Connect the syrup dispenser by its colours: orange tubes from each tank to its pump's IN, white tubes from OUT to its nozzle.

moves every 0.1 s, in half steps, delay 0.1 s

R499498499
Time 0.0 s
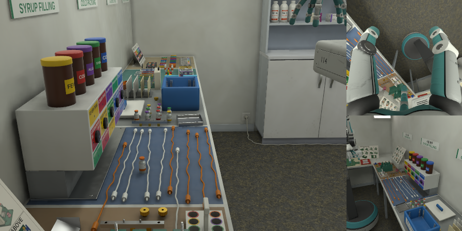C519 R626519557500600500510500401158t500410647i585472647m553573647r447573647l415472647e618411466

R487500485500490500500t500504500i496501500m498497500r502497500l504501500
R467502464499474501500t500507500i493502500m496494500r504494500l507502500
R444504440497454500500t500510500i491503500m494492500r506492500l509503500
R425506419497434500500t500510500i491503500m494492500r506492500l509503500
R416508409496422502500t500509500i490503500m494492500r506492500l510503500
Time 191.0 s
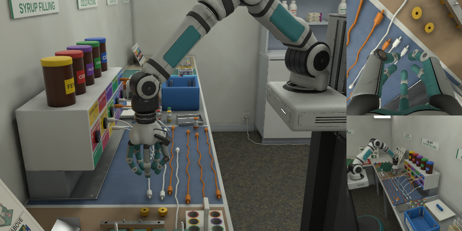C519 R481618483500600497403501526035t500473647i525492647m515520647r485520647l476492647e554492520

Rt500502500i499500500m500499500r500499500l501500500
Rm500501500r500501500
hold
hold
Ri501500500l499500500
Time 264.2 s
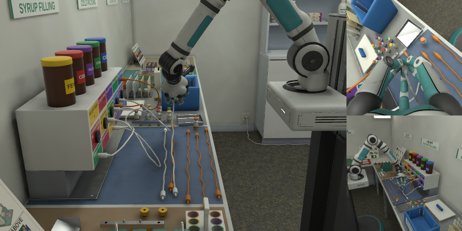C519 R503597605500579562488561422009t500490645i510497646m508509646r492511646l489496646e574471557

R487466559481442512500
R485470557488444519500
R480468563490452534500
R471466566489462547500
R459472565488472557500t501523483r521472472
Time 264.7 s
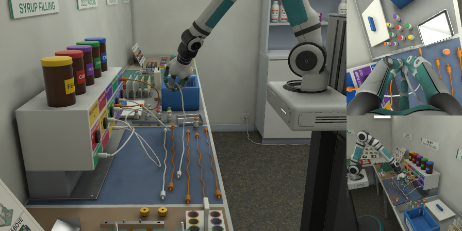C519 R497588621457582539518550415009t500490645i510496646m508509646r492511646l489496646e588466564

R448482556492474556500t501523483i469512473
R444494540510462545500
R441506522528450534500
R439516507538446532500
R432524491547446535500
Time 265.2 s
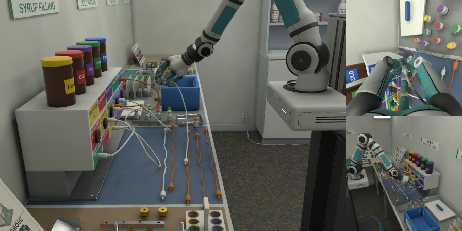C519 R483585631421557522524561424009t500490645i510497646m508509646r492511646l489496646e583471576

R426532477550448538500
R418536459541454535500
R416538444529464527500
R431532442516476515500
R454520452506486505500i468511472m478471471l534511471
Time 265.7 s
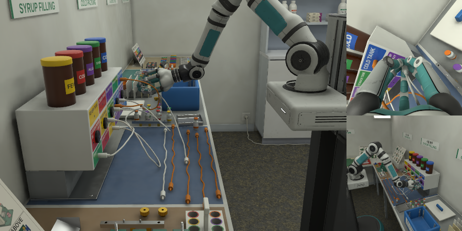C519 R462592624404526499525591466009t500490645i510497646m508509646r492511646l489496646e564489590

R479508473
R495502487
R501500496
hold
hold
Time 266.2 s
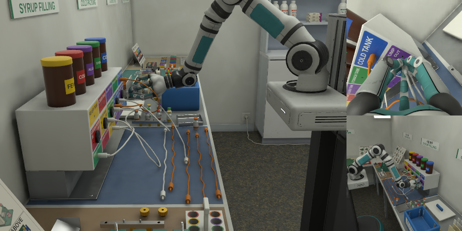C519 R455595618403524494525592470008t500490645i510496646m508509646r492511646l489496646e560493590

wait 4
R501498499
hold
hold
hold
R501498499
R499498499500498500500
R493498499500496500500
R490498499
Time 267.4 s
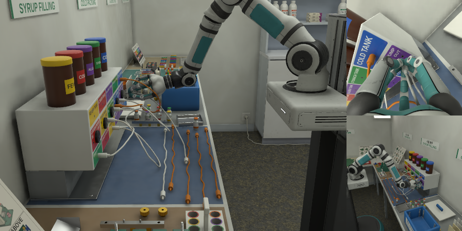C519 R454595617403524492525592470008t500490645i510496646m508509646r492511646l489496646e559494590

R490498499
R490498499
R493498499
R493498499
R490496499
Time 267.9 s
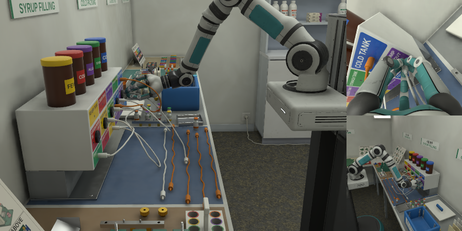C519 R452595617403524492525592470008t500490645i510496646m509509646r492511646l489496646e558495590

R489498498
R489498498
R501498499
hold
hold
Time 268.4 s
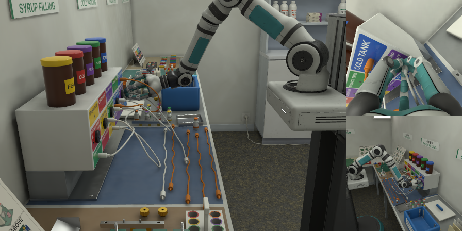C519 R451595618403524492525592470008t500490645i510496646m509509646r492511646l489496646e558495590

hold
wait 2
R497498497
R489498498
R483498498
R477498498
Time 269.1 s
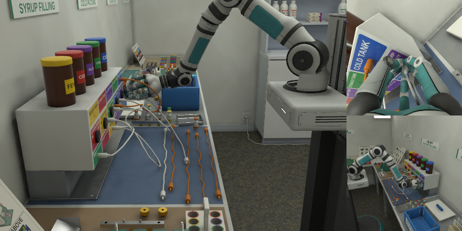C519 R450595618403524492526592470008t500490645i510497646m509509646r492512646l489496646e557496590

R472498498
R467498497
hold
hold
R480500498500500500500m477472471
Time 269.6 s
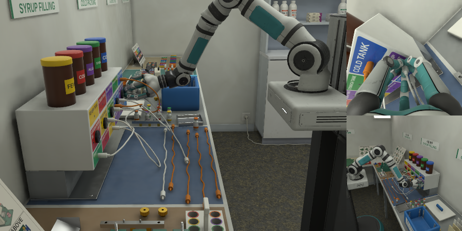C519 R449595618403524492526592470008t500491645i510497646m509509646r492512646l489497646e557497589

R491498498t500518487i472509477m480475476r517475477l529509476
R503498497t500504495i488504490m490489489r508488490l513503490
R507498498t500490501i507497500m502506499r497503499l494498499
R508496497t500486502i513496501m505511501r494508501l488496501
R514494497t500485502i514496501m506513501r493510501l487496501
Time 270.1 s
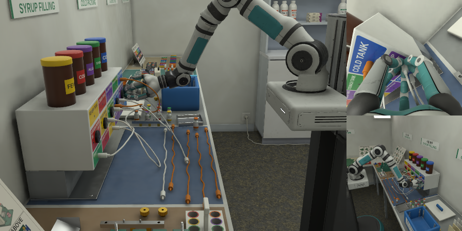C519 R449595617403525492526592470017t500484645i515495645m511513645r490514645l485495645e557496589

R520494499t500487503r494507502l488497502
R525494499t500495501i504499501m502503501r498503501
R533490500t500501500i500500501l499500500
R538482500m499499500l502500500
R538474500
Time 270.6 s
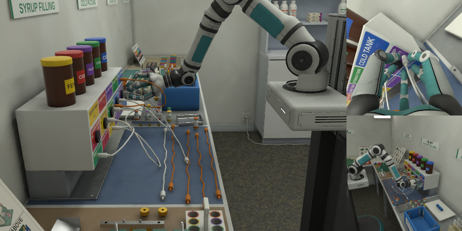C519 R456593617403524492526592470035t500474647i524492647m515521647r485520647l475492647e561492589

R524482498t500501500r500499500
R510492498t500501500l501501500
Rm500499500
hold
R507496501
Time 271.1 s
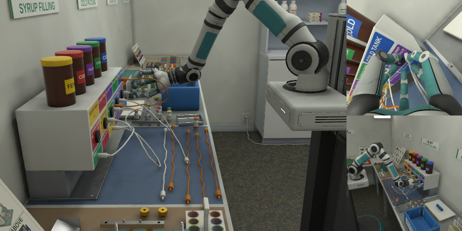C519 R459591617403524492526592470034t500475647i524492647m515520647r485520647l477493647e563489589

R530490509499504499500
R556480516493510496500l500499500
R580466511476524491500
R589458498454536488500
R580454478433546487500
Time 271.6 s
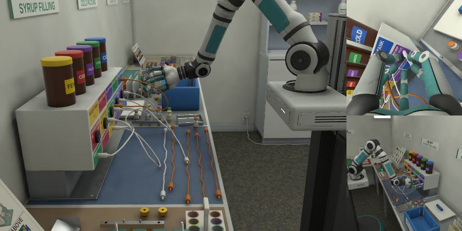C519 R475585620405530503524583449033t500476647i524492647m515520647r485520647l477492647e574478584

R565454462417552489500
R552462447412554492500
R544472437409554495500
R537484433409554498500
R531494434411554499500
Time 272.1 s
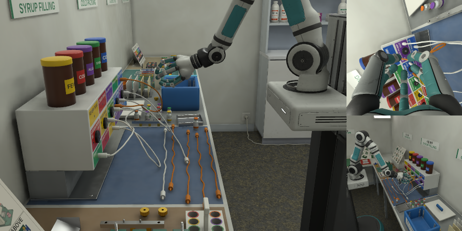C519 R488577608412543518493525403033t500476647i524492647m515520647r485520647l477492647e589466567

R529502434411556499500
R527506435412556498500
R523510437414558499500
R520512437418558498500
R520516434431550483500
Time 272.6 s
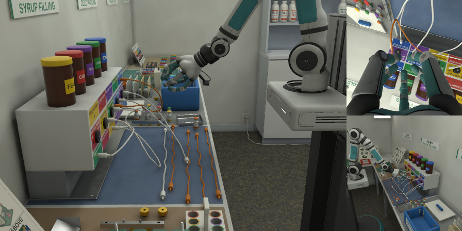C519 R496579588424562520441447440033t500476647i524492647m515520647r485520647l477492647e603461553

R521520430449538467500
R520522426466524455500
R518524421474516449500
R515524424466536457500
R517524429455564469500
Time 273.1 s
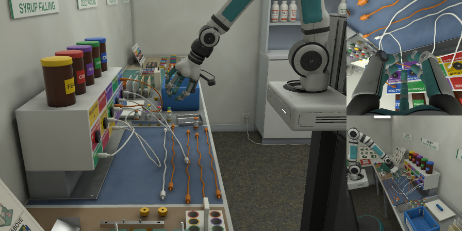C519 R502585570454588512413458476033t500476647i524492647m515520647r485520647l477492647e605461550

R520526428451580474500
R523534426455578472500
R524550416471544473500
R523566410486506476500
R521588421496486478500
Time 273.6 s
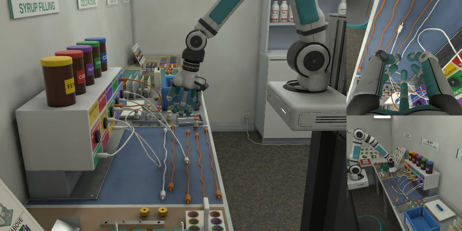C519 R509598545484599497408486537033t500476647i524492647m515520647r485520647l477492647e590464548

R516602441500484476500
R510590468501488479500
R504566490499494486500
R503536500
hold
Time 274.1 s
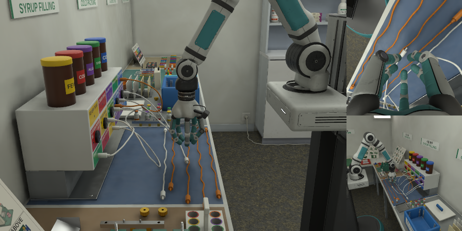C519 R511619536500600496404501530033t500476647i524492647m515520647r485520647l477492647e571472544

R503498503500500500500
hold
hold
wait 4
R500498503
R500498506
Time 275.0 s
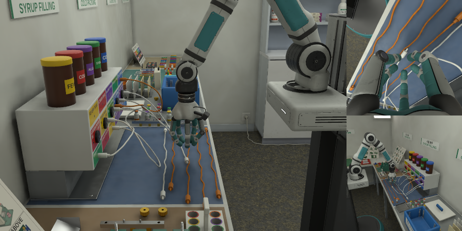C519 R511619536500600496404501530033t500476647i524492647m515520647r485520647l477492647e570473544

hold
hold
hold
R502526504500496500500
R500554506500490500500
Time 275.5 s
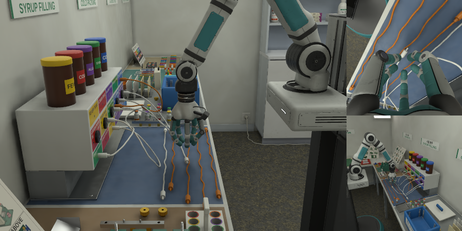C519 R511621537500600497404501528033t500476647i524492647m515520647r485520647l477492647e568474544

R500562506
R502554504500496503500
R504538501
R504524501500500500500
R501514501
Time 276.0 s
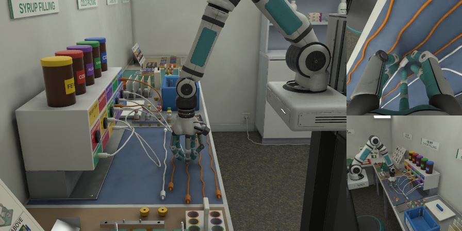C519 R511634537500600497403501525033t500476647i524492647m515520647r485520647l477492647e559480544

R501508501t500502500i498501500m498498500r502498500l502501500
Rt500505500i499500500m496496500r504496500l505502500
R502500504r504496500
Rt500505500m497495500r504495500l505502500
R502498504t500505500m497495499r500499499l500500499
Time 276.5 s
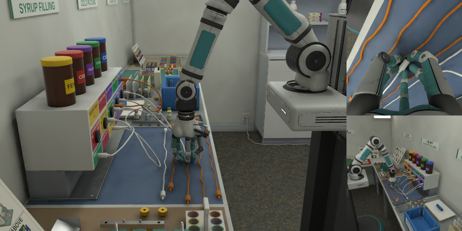C519 R511635538500600497403501525024t500481647i524492647m511516647r488517648l481493647e557482544

Rt500505500m497495499r499500499l499500499
Rt500505500m497496500
Rt500505500m497496500
Rm500501500
Rt500503498i493503497m497496497r504495497l505502498
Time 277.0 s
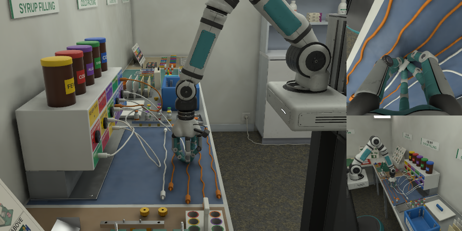C519 R511635538500600497403501525017t500486648i524492647m508512647r487518647l479493646e557482544

R496500502500502500500t500506495i488504494m494491493r507490494l510504495
R486500501500506500500t500509494i484505492m492487491r509487492l513505493
R479500499500510500500i485505493r507489494
R476500500500512500500t500507496i493502497m495492495r504492496l508504496
R482500499t500503498i497501499m498496498r501496498l504502498
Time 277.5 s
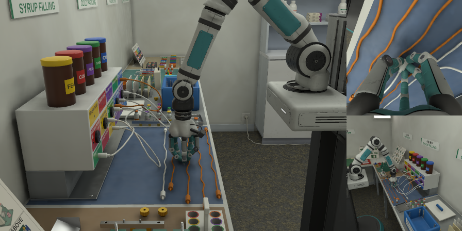C519 R507635537500600497405501531013t500487646i519494645m507510646r491515645l482493645e556483544

Rt500499500i501500500m501500500r499500500l500501500
R499502501500502503500i501500500m501501500r498501500l499500500
R501504501i501500500
Rt500499500i501500500m501501500r498501500l499500500
Rt500499500i502500500m501502500r498501500l499500500
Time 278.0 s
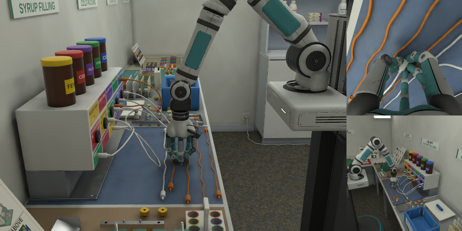C519 R506635537499600497406501533017t500485647i521493645m508512646r489517645l480492646e555483544

R501500501t500494499i506498500m504505500r496505500l495499500
R501498501t500487499i512496501m507509500r494507500l491498500
R501492501t500486500i516495502m508511501r493508501l489498501
R503486503t500491501i510497502
R503470503i503499501r498502501l496499501
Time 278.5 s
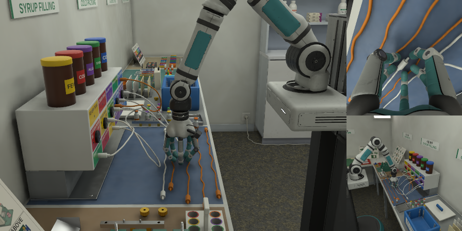C519 R506634537499600497406500533042t500470646i535489646m516522646r482525646l470490646e556483544

R504446501i501500500m501500500l499500500
R504438501t500504500i496501500m498496500r502497500l504501500
R504446501t500505500i493502500r503496500l505502500
R501466501t500505500i490503500
R501484501i495502500r503496500l505502500
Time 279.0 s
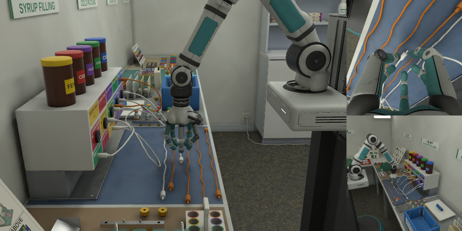C519 R506622537499600497405500533036t500474647i529490647m515520647r484522646l473491647e565476544

R501496501i495502500
Rt500503499i497501499m497497499r502497499l503501499
Rt500501500i497501500m499500500r500499500l502500500
Rt500499500i498501500m500501500l501500500
Rt500499500
Rt500499500
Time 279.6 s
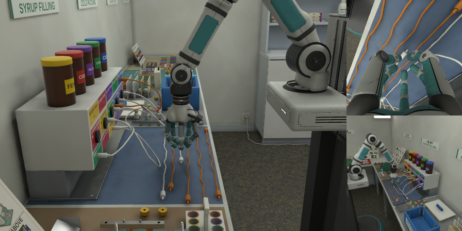C519 R506621537499600497405500533032t500476647i524492647m514519646r485520646l477492647e566475544

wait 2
R502524507499500499500
R502548513
R502556510
R502548504500502500500
R503534503
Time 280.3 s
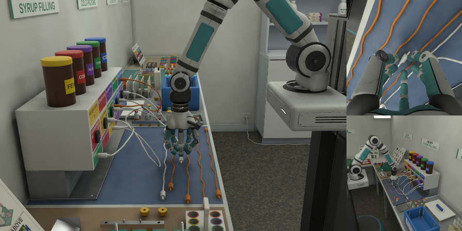C519 R506631539500600496406502533033t500475646i524492647m514520646r485520646l477492646e557482545

R501522501
R501514501
R501508501t500501500m499499500r501499500l501501500
Ri498501499r501499499l502501499
R501502501t500502499i496501498m498497498r503497498l504501498
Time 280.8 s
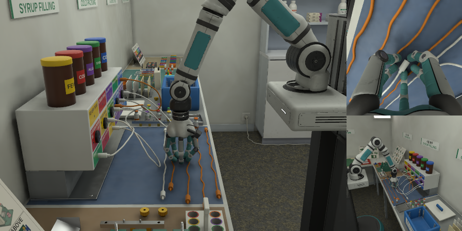C519 R506636538501600496406502534032t500476646i524493647m514520646r486519646l477493646e555484544

R501502499t500502499
R501502499499500501500t500502499
R500498503485500502500m499499500
R502492507472500501500l501501500
R502488510463500501500r500499500
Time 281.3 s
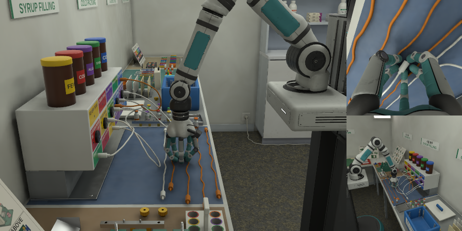C519 R506636538501599489406504533027t500478645i521493645m512517645r488518645l480493645e555484548

R502488510462500503500
R502488510462500503500
R502490510460500502500
R500490508460500502500i499500500
R499492510460498502500
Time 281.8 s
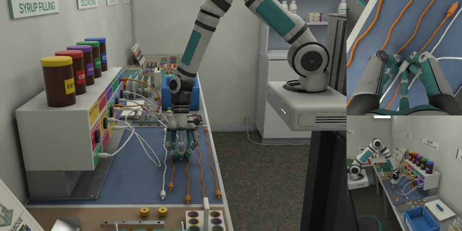C519 R507633539499589455406514530027t500478645i520494645m512517645r488518645l480493645e553487561

R500492511460498502500
R502494513460500502500
R503496511463500501500
R503496511463500501500
R502496513462500500500
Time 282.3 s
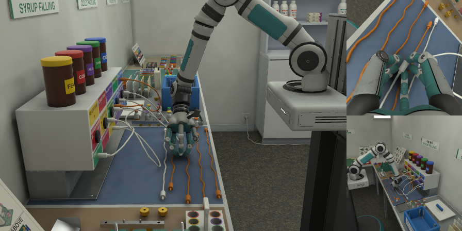C519 R506631541498568427405522523027t500478645i519494645m512517645r488517645l480493645e548497574

R502496513462500500500
R503498511460500502500
R503498511463500501500
R502498507476500500500
hold
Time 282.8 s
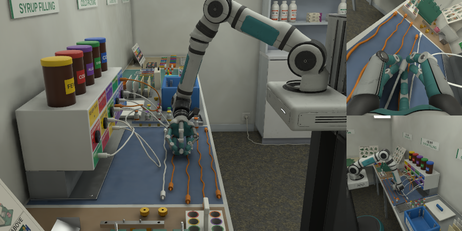C519 R507629544498539408405528514026t500478645i519494645m512517645r488517645l480494645e543512585

Rt500500501i501500501m501500501r500500501l500500501
Rt500502501i499501501m499498501r501498501l502501501
Ri498501501m499498501r501498501
Rt500504501i497501501m498497501r502497501l504501501
R501500499t500504500i496501500m498497500r503496500l504501500
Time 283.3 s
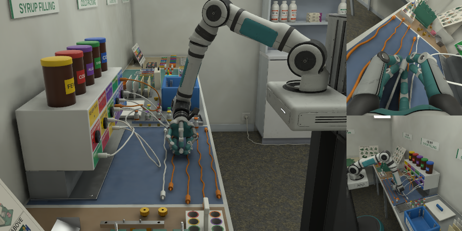C519 R507629544498537407405529514024t500480646i519494646m511516646r488516646l481494647e543512585

Rt500505500i496501500m497496500r503496500l505502500
R501500499t500505500i495501500m497496500r503495500l506502500
Rt500504500i496501500m497496500r503495500l505502500
Rt500505500i495502500m497496500r500500499l500500499
Rt500502499i497501499m498498499r502497498l504502498
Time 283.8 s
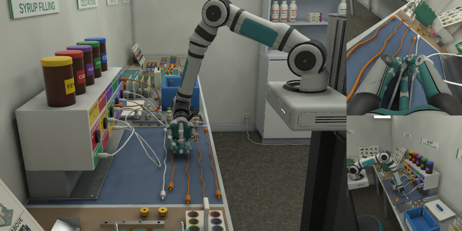C519 R506630544498537407405529514013t500486647i514495647m509512647r491512648l486495648e543512584

Rt500507496i490503494m493491494r507489493l513505493
R503496500t500513491i481506487m488483486r513481486l522508486
Rt500518488i476508482m485478480r516477481l526509481
R500496500m485479481r515478482
R500496500
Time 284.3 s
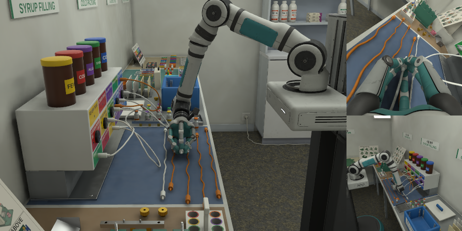C519 R507629544498537407405529514009t500488646i512496646m507510646r493511646l488495646e543512584

R503492500r514479483l524509483
R503488500
R503482500
R503476500
R500468500
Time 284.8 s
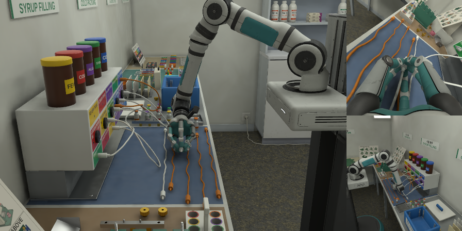C519 R507626544498537407405529514009t500488646i512496646m507510646r493511646l488495646e544509584

R500472500
R503484500
hold
hold
R499490518496522496500
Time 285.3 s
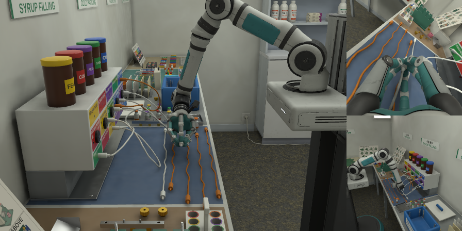C519 R507622544498538407405529514009t500488646i512496646m507510646r493511646l488495646e546506583

R497478538491548492500
R493470561490570488500
R483466571488586483500r513479484l523510483
R466466572489592482500
R450470566491592481500t500519487i475508480m484476478r515476480l526511480
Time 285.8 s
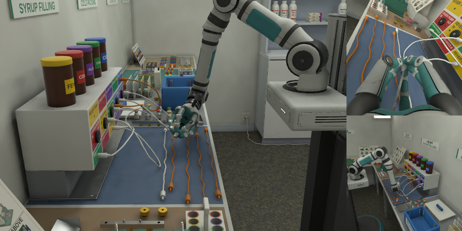C519 R502615558450533420431541559009t500488646i512496646m507510646r493511646l488496646e558496591

R431482554491584483500t500522485i472509477m482474475r517474477l529512477
R417490543492576488500t500524483i469510474m480472471r518471474l532513473
R405494535494568489500
R398494528493562493500i470510474
R391490524491556498500i469510473m480473472r520471472l533511471
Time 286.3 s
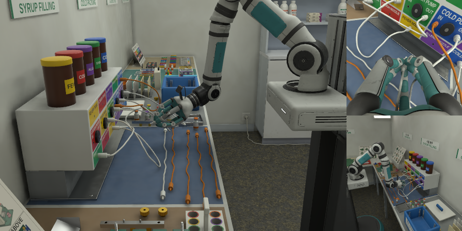C519 R479612573413538468492553584008t500488646i511496645m507510646r493510646l488496646e556490579

R392488523492546503500
R411488516496526507500
R438490511502510510500
R466492504
hold
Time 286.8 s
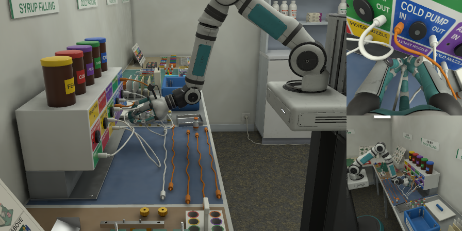C519 R457610579406533492513557581008t500488646i511496645m507510646r493510646l489496646e550494572

R499498499
hold
hold
hold
hold
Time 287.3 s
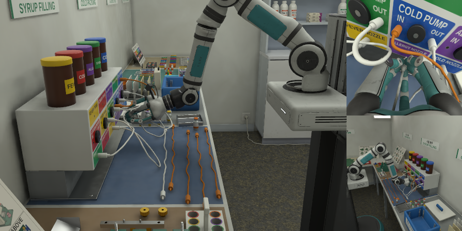C519 R456610579406532492513557581008t500488646i511496645m507510646r493510646l489496646e549494572

hold
R500498500
R496496499500498497500
R490496499
R489496500501500499500
R489498500
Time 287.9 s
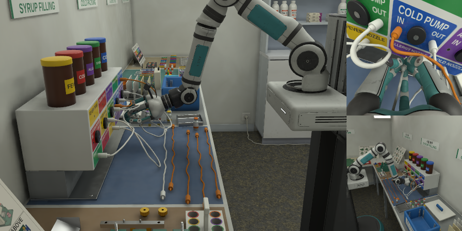C519 R454610579406534491513557581008t500488646i511496645m507510646r493510646l489496646e549494572

R489498500
R490500499
R492498500
R492498500t500521485i472509477m482475476r518474476l530511475
R489498500t500523484i469510474m481473473r519472473l533512473
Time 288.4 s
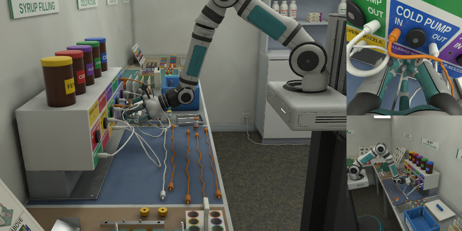C519 R452610579406534492513556582008t500488646i511496645m507510646r493510646l489496646e549495571

R487498499t500523483m481472472r520472472l533512472
hold
R501498501
hold
hold
